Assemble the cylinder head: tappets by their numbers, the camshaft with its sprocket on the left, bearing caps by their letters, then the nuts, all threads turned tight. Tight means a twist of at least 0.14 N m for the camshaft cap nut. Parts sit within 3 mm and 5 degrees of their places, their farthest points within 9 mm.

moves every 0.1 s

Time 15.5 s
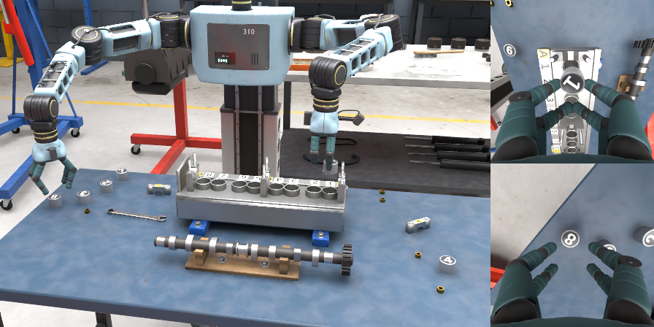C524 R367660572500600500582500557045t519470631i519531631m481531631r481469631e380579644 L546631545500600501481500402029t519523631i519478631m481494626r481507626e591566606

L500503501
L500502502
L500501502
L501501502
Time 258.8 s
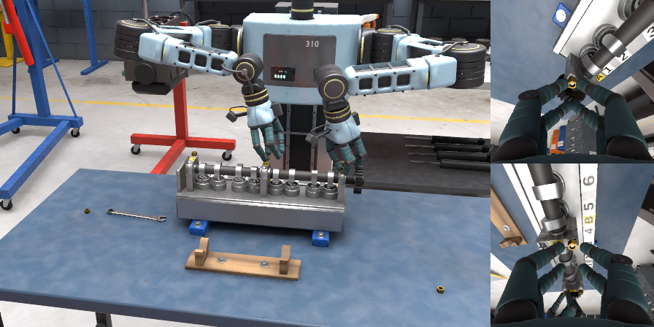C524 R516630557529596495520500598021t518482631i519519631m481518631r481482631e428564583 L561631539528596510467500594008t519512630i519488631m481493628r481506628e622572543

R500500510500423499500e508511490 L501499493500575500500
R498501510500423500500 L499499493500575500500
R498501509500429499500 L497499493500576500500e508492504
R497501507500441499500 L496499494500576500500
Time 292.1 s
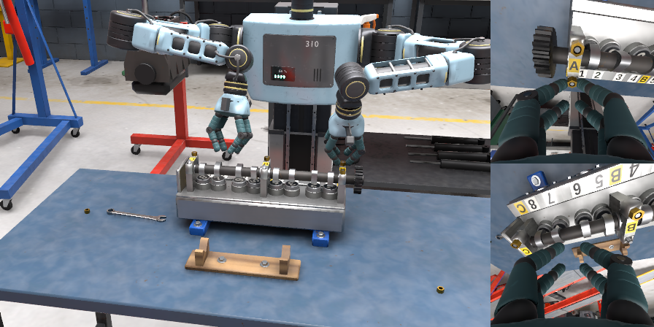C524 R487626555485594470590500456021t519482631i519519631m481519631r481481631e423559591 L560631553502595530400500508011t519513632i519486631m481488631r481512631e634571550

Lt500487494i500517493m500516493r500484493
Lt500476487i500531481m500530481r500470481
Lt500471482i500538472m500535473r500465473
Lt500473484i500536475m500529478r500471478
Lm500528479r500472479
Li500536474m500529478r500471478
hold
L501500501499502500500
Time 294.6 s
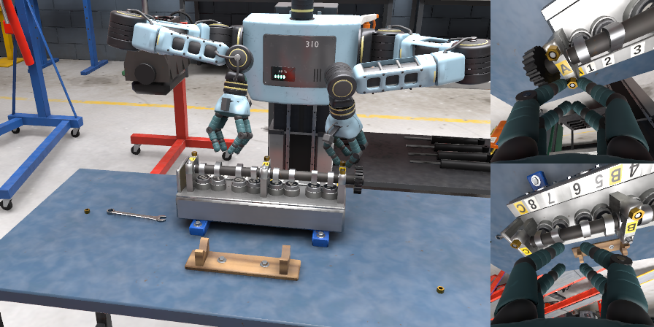C524 R487626555485594471590500456021t519482631i519519631m481519631r481481631e423559591 L562632553518595524419500559014t521515630i519485631m481492628r481508628e628570546

Lt498506500i500494500m500492502r500509502
Lt498505500i500497500m500492502r500509502
L500500501t498502501m500493502r500506502
Lr500504501
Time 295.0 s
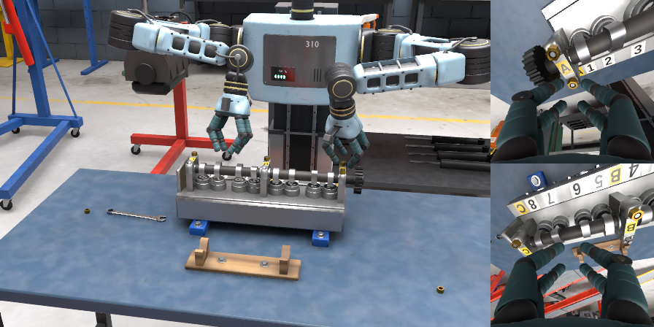C524 R487626555485594470590500456021t519482631i519519631m481519631r481481631e423559591 L562632553518595524419500559023t519520631i519481631m481483630r481517630e628570546

L500498501
R498500500 L501495500500498500500
R494500500501499500500 L502490498499495500500
R487500499502499499500 L503487495499491501500
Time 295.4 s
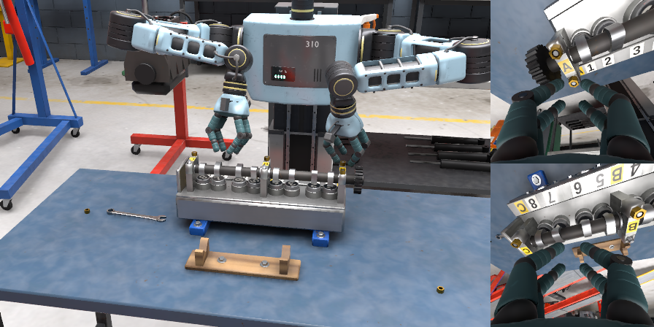C524 R487626555486594471590500457021t519482631i519519631m481519631r481481631e423560592 L562631552517595524418500557022t518519631i519481631m481482631r481518631e628570547

R477499498503498499500 L506486490499484501500
R465499497503497498500 L509486483498477501500
R453499497504496498500 L514490474497469501500
R442500496505495498500 L517493467496462501500
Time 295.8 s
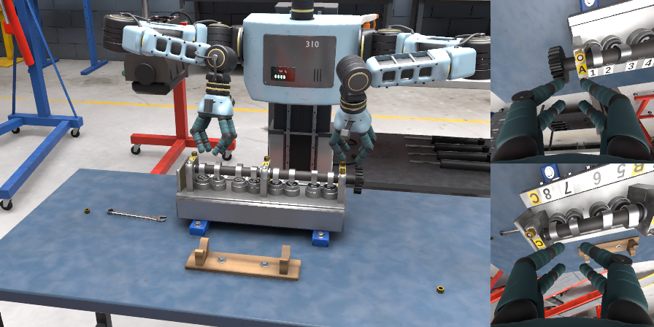C524 R475626554489596474592500460022t519482631i519519631m481519631r481481631e416563603 L565627546509596526406500534022t518519631i519481631m481482631r481518631e633569550

R434500497505495498500 L521497460496456501500e523499518
R429501497505494499500 L523500455495452500500r500501500
R427503499506494499500 L525503452495449499500
R426507500506494499500 L526506450494448498500
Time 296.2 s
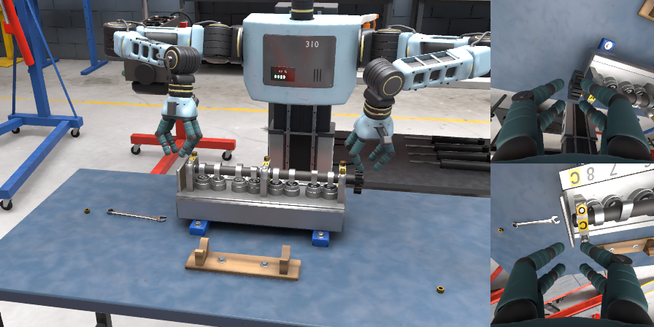C524 R454626553493598480594500466022t519482631i519519631m481519631r481481631e411571623 L572627532496597522402500482022t518519631i519481631m481482631r481519631e641569555

R427513501506495499500 L526510450494448498500
R428520503506495499500 L526514449494448497500
R429525505506495499500 L526519450495447497500
R430529506506495499500 L526524450496447496500
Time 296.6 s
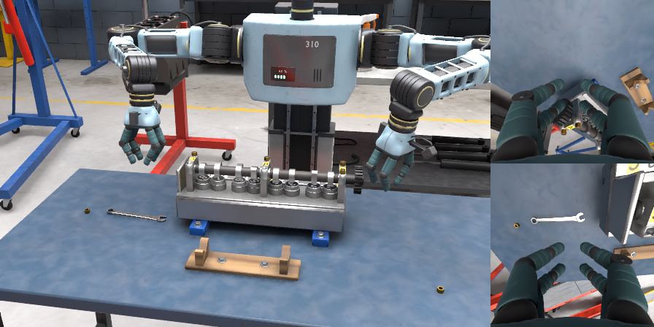C524 R431633554497599486596499472022t519482631i519519631m481519631r481481631e411576634 L579631516489599513427500432022t518519631i519481631m481482631r481519631e644571558

R431531508506495500500 L525528450496447495500e495504495
R432533509506495500500 L525531449496448495500
R433534510506495500500 L524532449497448494500
R435533511506495500500 L525532449498448494500
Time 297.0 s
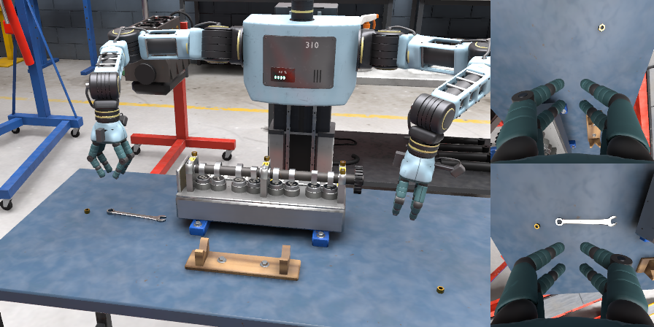C524 R410643556499600492597499477022t519482631i519519631m481519631r481481631e411578637 L587641499489599504476501403022t518519631i519481631m481482631r481519631e642573556

R439534512505495500500 L524532450498448494500
R446534511505495500500 L523532452499449494500
R456535510504496501500e499497483 L521532455500452494500
R466534508504497501500e499497481 L519532460500455495500
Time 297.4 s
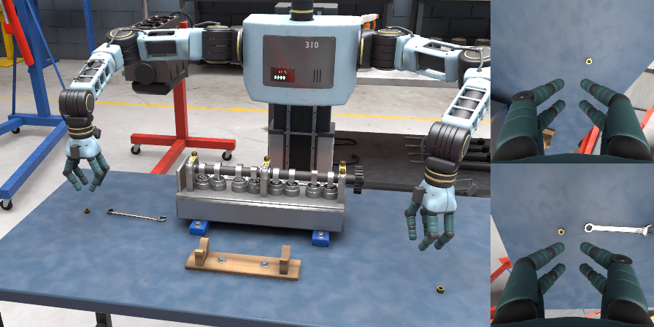C524 R393654560500600498598499482022t519482631i519519631m481519631r481481631e411578634 L594651484495600500530502405022t518519631i519481631m481482631r481519631e634576550

R477532505e498498481 L515532467500461496500
R486528504502498501500e500500483 L512532475500468496500
R494520502 L508528483500476497500
R498513501 L505524490500483498500
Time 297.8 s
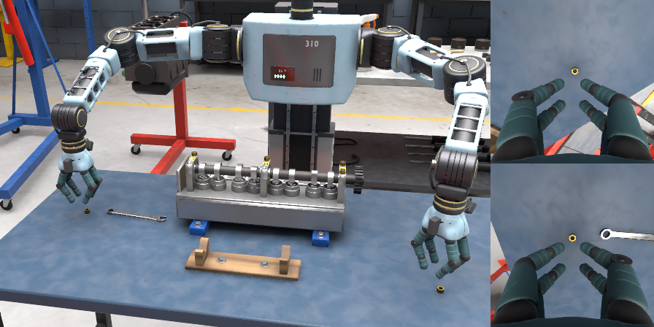C524 R388663561500600500599500484022t519482631i519519631m481519631r481481631e410578629 L598660475499600500561501420022t518519631i519481631m481482631r481519631e625581545

R500507501 L502517496
L501511499499495499500
hold
L501503501
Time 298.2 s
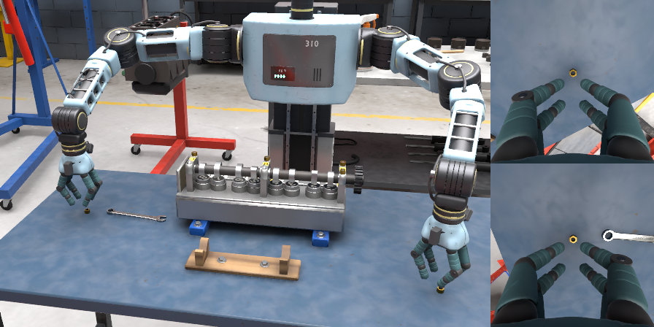C524 R388664561500600500599500484022t519482631i519519631m481519631r481481631e410578628 L598664475500600500566500425022t518519631i519481631m481482631r481519631e622583544

hold
hold
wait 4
R502498501 L501499501
hold
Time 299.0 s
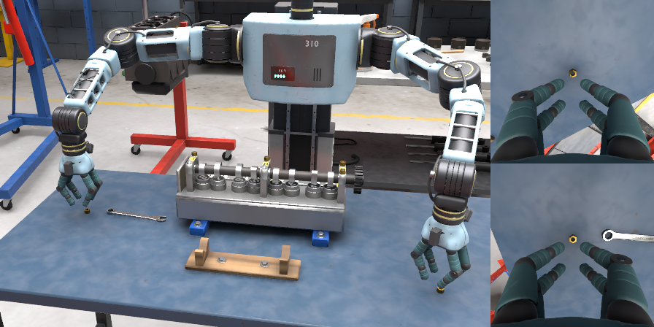C524 R388664561500600500599500484022t519482631i519519631m481519631r481481631e410578628 L598664475500600499566500425022t518519631i519481631m481482631r481519631e622583544

hold
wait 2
R501504500 L502505501
R502510500 L502510501
R502514499500499500500 L502514501
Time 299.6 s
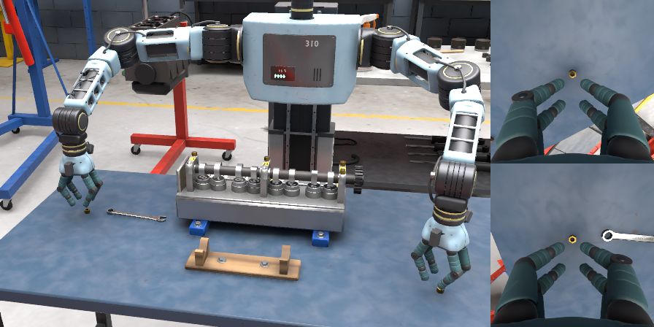C524 R388665561500600500599500484022t519482631i519519631m481519631r481481631e410578627 L599666475500600499566500425022t518519631i519481631m481482631r481519631e622584544

R502516498 L502516501500499500500
R502516499 L502516501
R502515499 L501516501
R501513501 L501514501
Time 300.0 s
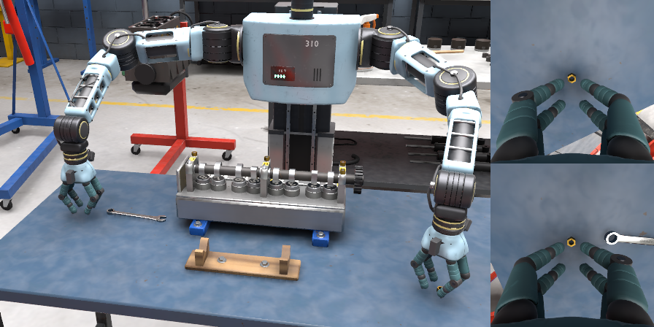C524 R389670560500600500599500485022t519482631i519519631m481519631r481481631e410579624 L599671474500600500566500425022t518519631i519481631m481482631r481519631e620587543

R501511501 L501512501
R501509501 L501509501
R501506501 L500507501
R501503501
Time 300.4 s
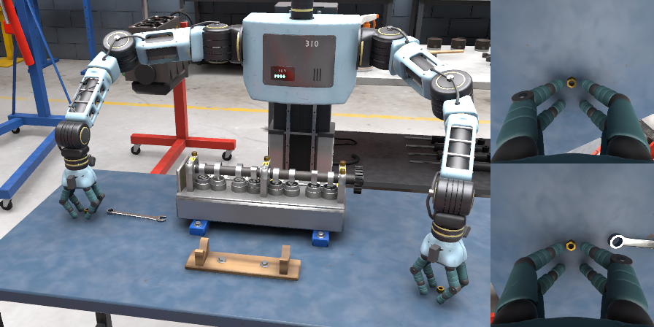C524 R389674560500600500599500485022t519482631i519519631m481519631r481481631e411579623 L599674474500600500566500425022t518519631i519481631m481482631r481519631e618589543

L501501501
hold
hold
R501500500t500505500i500495500m500496500r500505500 L501501501t500495499i500504500m500504500r500496500
R501501500 L501502501t500495500
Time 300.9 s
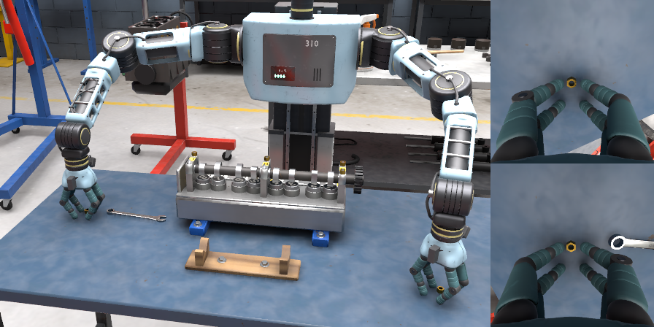C524 R389674560500600500599500485020t519482631i519519631m481519631r481482631e411579622 L599674474500600499566499425021t518519631i519481631m481482631r481519631e618589543

Rt500505500m500496500r500505500 Lt500495500i500504500m500504500
Rt500504500i500495500m500496500r500505500 Lt500496500i500504500m500504500r500496500
Rm500496500 Lt500496500i500504500m500504500r500496500
Rt500504499i500494498m500495498r500506498 Li500504500
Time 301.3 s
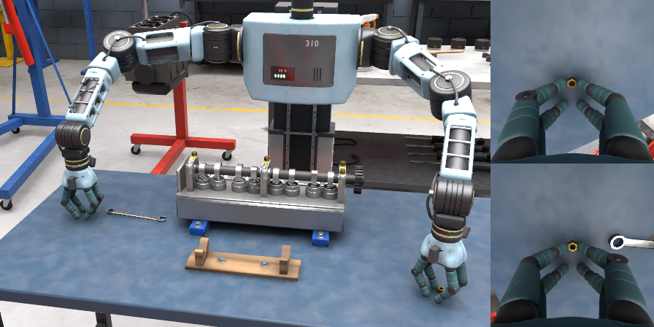C524 R389674560500600500599500485011t519487631i519515631m481514631r481487631e411579622 L599674474500600499566499425012t518514631i519485631m481486631r481514631e617589543

Rt500509496i500486494m500487495r500513494 Lt500497499i500505499m500505499r500496499
R500501501t500514493i500478489m500480490r500520489 Lt500491496i500514494m500512494r500488495
Rt500514493i500478489r500518490 L500502501500500501500t500486493i500522489m500520489r500481490
R501497501t500515494i500477489m500485492r500516492 L501499501t500486493i500522489m500518490r500482490
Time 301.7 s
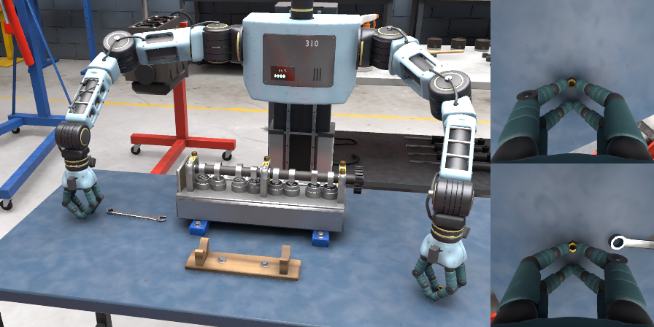C524 R389674560500600500599500485007t519489630i519513630m481506628r481495628e411580622 L599675474500600500566500425008t518511630i519487630m481495628r481506628e617590543

R501494501t500514494m500485492 L501495501t500486494i500523489m500516492r500484492
R502487500500499500500r500515492 L500490502m500515492r500485492
R504481501500497500500 L499483503
R508474501500494500500 L496478506500499500500
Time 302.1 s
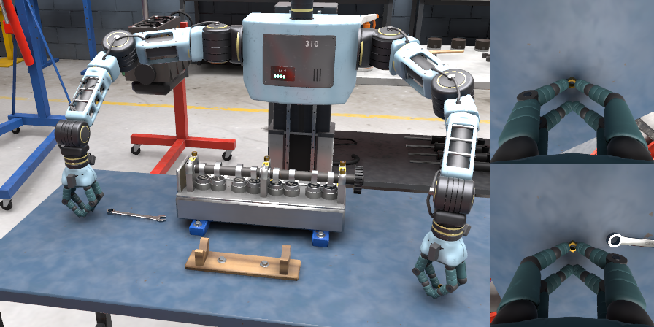C524 R389673560500600500599500485007t519489630i519513630m481506628r481495628e411579624 L599673474500600500566500425007t518511630i519488630m481495628r481506628e619588543

R513468500499490500500t500513494i500479490m500487493r500513493 L492474508
R520463500500486500500 L485471513500498500500
R528459498500481500500 L478469517500497500500
R538458498500475500500r500512493 L471468523500496500500
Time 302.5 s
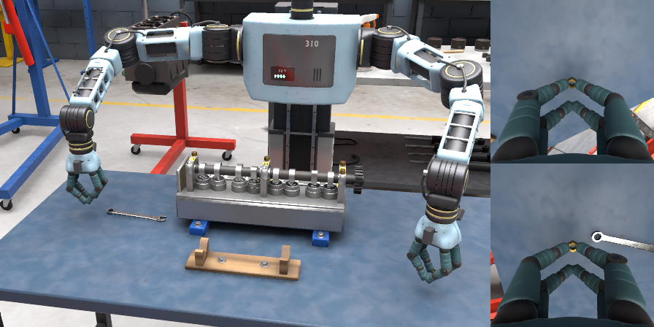C524 R394661560500600500600500499007t519489630i519513630m481506628r481495628e410578630 L595664477500600499568499426007t518511630i519488630m481495628r481506628e624582544

R546458498500471500500 L465469528501496501500
R554458498500467500500t500512494 L458470533501496501500
R559459497500465500500 L453471536501495501500
R562460497501464499500 L449471539501495500500
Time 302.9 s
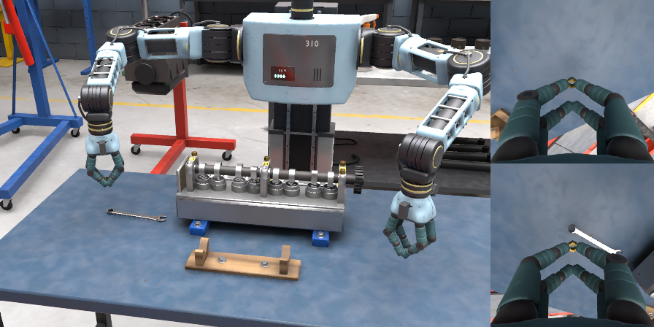C524 R407650559499600499596501527007t519489630i519513630m481506628r481495628e411577634 L584656485500600499571500429007t518511630i519488630m481495628r481506628e627577546

R564461497501463499500t500514494i500478489m500486492r500514492 L447472540501495500500
R565462497501462499500i500477489m500485492r500515492 L446472541501495500500e490483496
R566464497501462499500i500477488 L446473542501494501500
R567467497500461499500 L445474542501494501500
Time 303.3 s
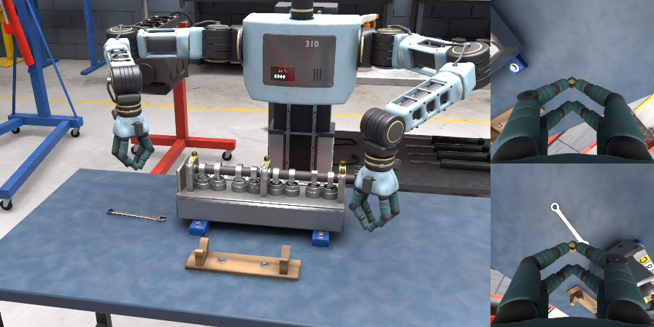C524 R429636557499600499575501566007t519489630i519513630m481506628r481495628e410576632 L566646499500600499575499434007t518511630i519488630m481495628r481506628e625572545

R567470497500461499500e502488469 L445475542501494501500
R566474497500461499500e502486466 L445476542500495500500
R563478497501463499500e504484461 L445476542500495500500
R558483497501465500500e506484460 L445477543500495500500
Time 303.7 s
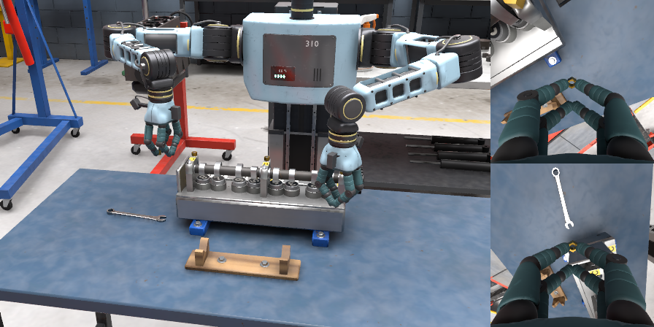C524 R450627556500600499541501591007t519489630i519513630m481506628r481495628e411572622 L548638512500600499579499439007t518511630i519488630m481495628r481506628e617567542

R551487498501468500500 L445477543501494501500
R542490499500472499500 L445478542501494501500
R533492499500477499500 L445479542501494501500
R523494500500483499500 L447480541501495500500
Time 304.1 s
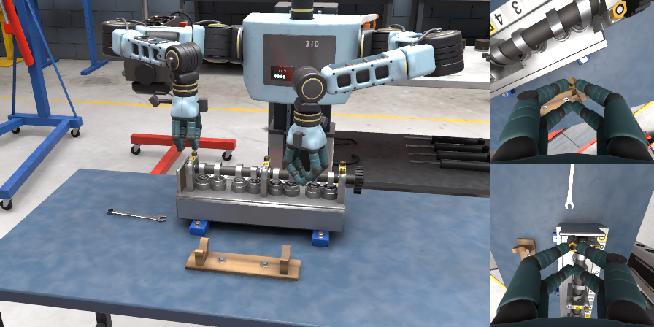C524 R464624555499600500511500599007t519489630i519513630m481506628r481495628e413568612 L531631525500600499583500444007t518511630i519488630m481495628r481506628e605563539

R515496500500488499500 L450482539500495501500
R509497501500492499500 L455484535500495501500
L461486531500496501500
R503498501 L469489526501497501500
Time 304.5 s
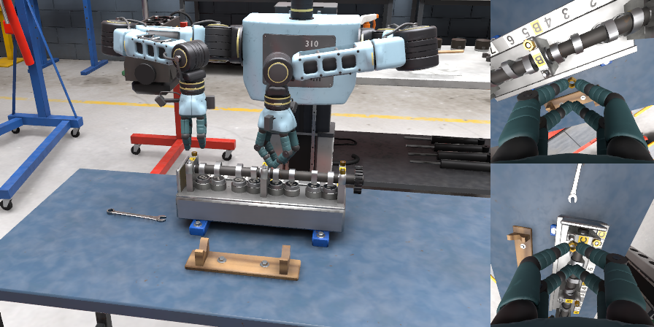C524 R467623555500600500499500600007t519489630i519513630m481506628r481495628e413567609 L516626536500600499586499448007t518511630i519488630m481495628r481506628e592561539

L476491520501497501500
L484493514
L490495509500498500500
L494496505
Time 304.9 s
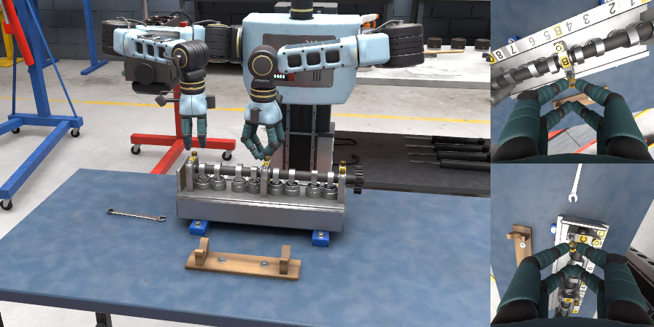C524 R467623554500600500499500600007t519489630i519513630m481506628r481495628e414567609 L509623541500600500587500451007t518511630i519488630m481495628r481506628e585560540

hold
hold
L501499501
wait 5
R502503500 L502503501
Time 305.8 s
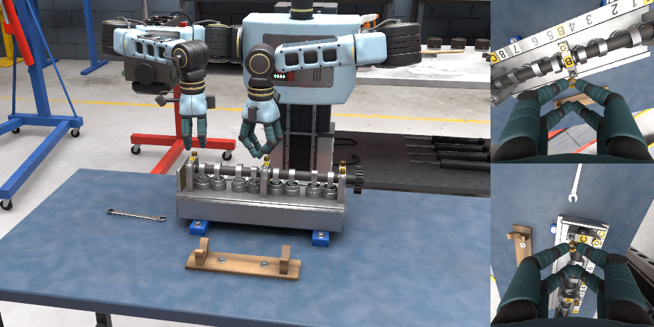C524 R467623554501600500499500600007t519489630i519513630m481506628r481495628e413567609 L508623542500600500587500451007t518511630i519488630m481495628r481506628e584559540

R503507500 L502507500
R503510500 L502510500
R502512500 L501512500
R502512500 L501512501
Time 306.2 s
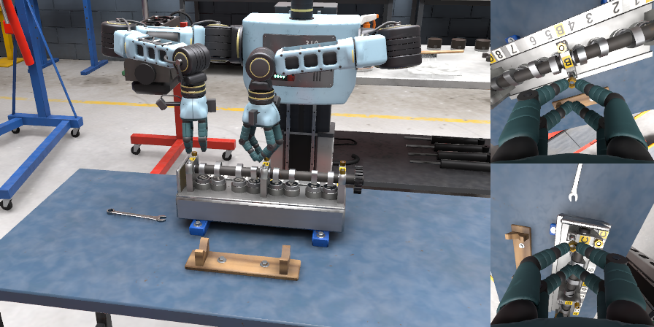C524 R468625554501600500499500600007t519489630i519513630m481506628r481495628e414568608 L508625541500600500587500451007t518511630i519488630m481495628r481506628e584561540

R501512501 L501512501
R501511501 L502511501
R501510501 L502510501
R501509501 L501509501
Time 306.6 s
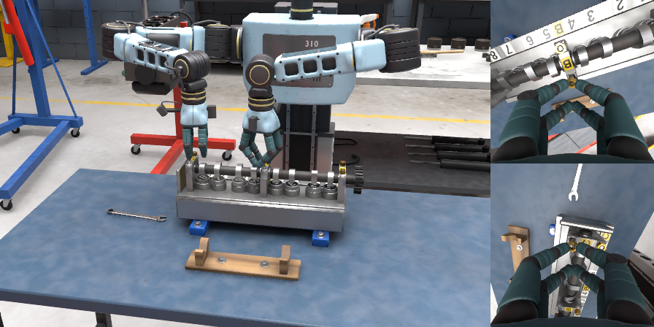C524 R468629554501600500499500600007t519489630i519513630m481506628r481495628e414569608 L508629541500600500587500451007t518511630i519488630m481495628r481506628e584562540

R501507501 L501508501
R501505501 L501506501
R501504501 L501504501
hold
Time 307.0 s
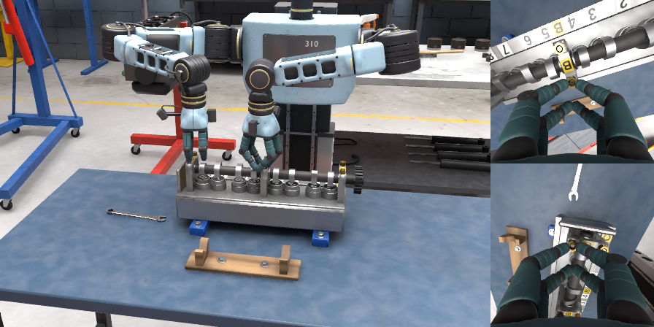C524 R468631554500600500499500600007t519489630i519513630m481506628r481495628e414570608 L508632541500600500587500451007t518511630i519488630m481495628r481506628e583563540

hold
hold
R501500499500506500500t500512495i500480490m500488494r500512494 Lt500488495i500520491m500512494r500488494
R501500498500516498500t500510496i500482492m500490495r500510495 Lt500489496i500517492m500510495r500490495
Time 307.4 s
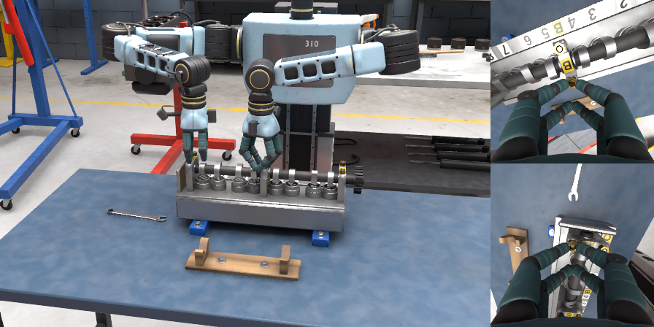C524 R468631554500600500500500600007t519489630i519512630m481506628r481495628e414570608 L508632541500600500587500451007t518511630i519488630m481495628r481506628e583563540

R499499496498534492500t500509497i500483493m500491496r500509496 Lt500490496i500516493m500509496r500491496
R497498494495552485500i500484493m500492496r500508496 L501501501500501501500t500491496i500515493m500508496r500492496
R494497493491565481500t500508497i500485494m500493497r500507497 L501501501499506501500t500491497i500514494m500507497r500493497
R492497494487571480500i500486494 L500500502498515502500t500492497
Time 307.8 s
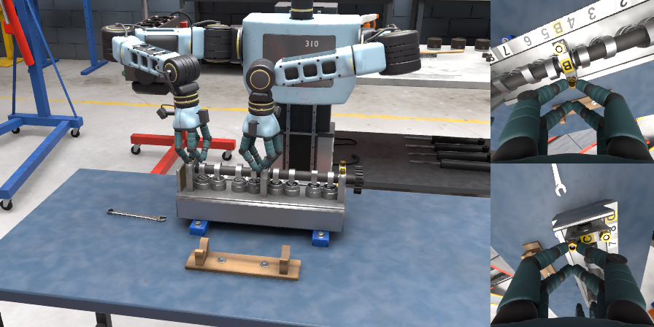C524 R467631552512599490552502585008t519489631i519512630m481507628r481495628e412572614 L508632542499600500586500449008t518511630i519488630m481495628r481507628e584563540

R491497496488574486500m500494497r500506497 L498500505494532505500i500513494m500506497r500494497
R491498497490575491500 L497499507490549510500i500513495
R492499498495575496500t500508497e500498503 L498498509488561516500
R492499500497575498500e502494489 L500497510489567520500
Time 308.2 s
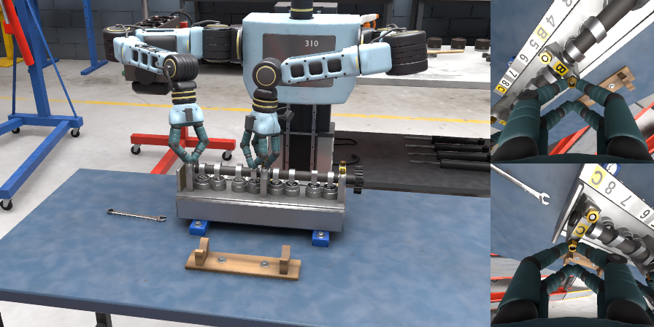C524 R463630550506596472598500521008t518489631i519513630m481507628r481495628e410574624 L506631543487599494551501414008t518511630i519487630m481495628r481507628e588564539

R492500501499575500500 L501498510493569518500
R493500503499574500500 L502499510496570514500
R493500505499574500500 L502500509498570508500t500493498
R494499507499574500500i500487494e510493463 L503500509499570504500
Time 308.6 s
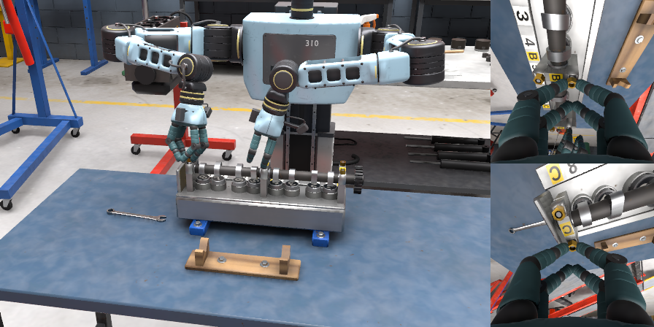C524 R461630551486596475588500453008t518489631i519513630m481507628r481495628e412572616 L506630546472596504487501401008t518511630i519487631m481495628r481507628e597568538

R495499508500575501500e510491463 L504500508500570502500
R497499509500575501500 L505500508501570501500
R499499509500574501500 L507500507501570501500
R500499510500574501500 L508500506500571501500
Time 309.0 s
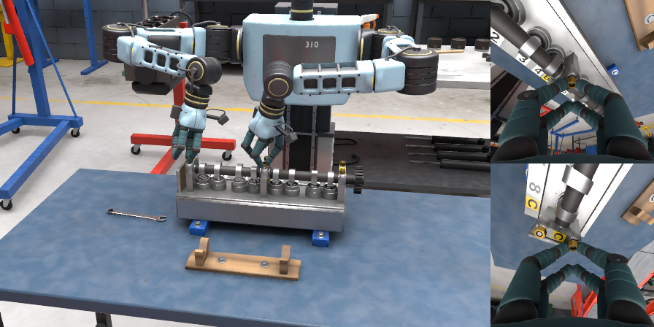C524 R459630553472596493527501404008t518489631i519513630m481507628r481495628e415570605 L507630549482596523423501436008t518511631i519487631m481495628r481507628e594573538

R502500510500574501500 L509500505500571501500
R504499510500574501500t500507497e506500485 L509500503500571501500e470502504
R506500509500574500500e504499491 L509500502500570500500
R508499508499574500500 L509500500500570500500
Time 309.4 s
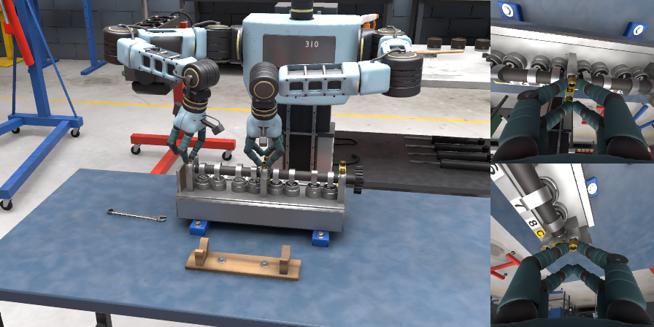C524 R459630557475596516449501414008t518489630i519514630m481507628r481495628e417570599 L510630550502596529400500506008t518512631i519487631m481495628r481507628e586575538

R509499506500574500500 L509500499500570500500
R510499505500574501500 L508500497500571500500
R510499503500574500500 L508500496500571500500
R510499502500572500500e495502513 L507500495500571499500
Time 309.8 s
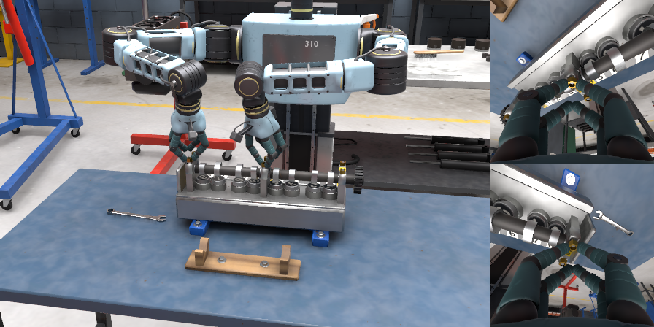C524 R463630558497596529401500487008t518490630i519514630m481507628r481495628e416571601 L513630548523596518439500579008t518512631i519487631m481495628r481507628e578574540

R509499500500563500500 L505500494500570499500e485487505
R507499500500550500500 L504500493500570499500e488480505
R505499500500532500500 L502500493500570500500e493479504
R504499501500517500500 L501500493500570500500e499485502
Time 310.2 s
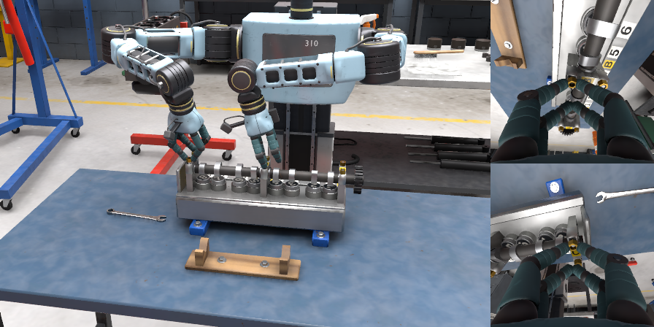C524 R465630558512596527408501539008t518489630i519513630m481507628r481495628e414571605 L514630545529596497511500599008t518512631i519487631m481495628r481507628e574569541

L499500493500570500500
R502499501 L498500494499569500500
L497500495499569500500
L496500495499567500500
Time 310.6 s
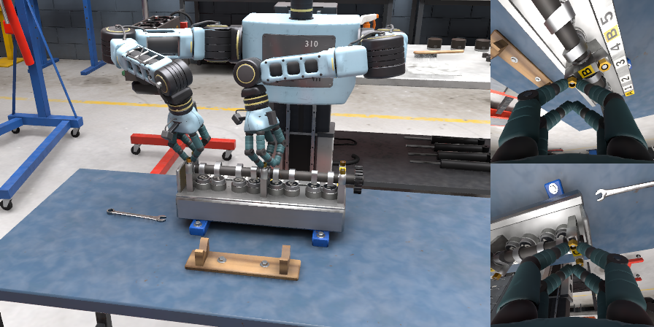C524 R465630558513596526409501542008t518489630i519513630m481507628r481495628e414571606 L513630543519596477576501565008t518512631i519488631m481495628r481507628e576566541

L496500497500559499500
L497500498500547499500
L498500499500530500500
L500500500500516500500
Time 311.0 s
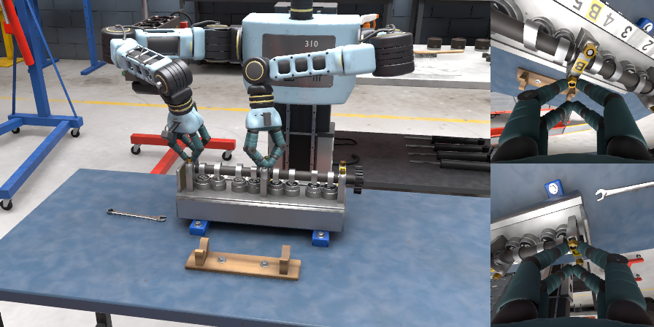C524 R465630558513596526409501542008t518489630i519513630m481507628r481495628e414571606 L511630542506596471598500521008t518512631i519488631m481495628r481507628e581564540

hold
hold
hold
hold
Rt500503499i499493498m500497499r500503499 L503500501499487500500t500496499i500506498m500503499r500497499
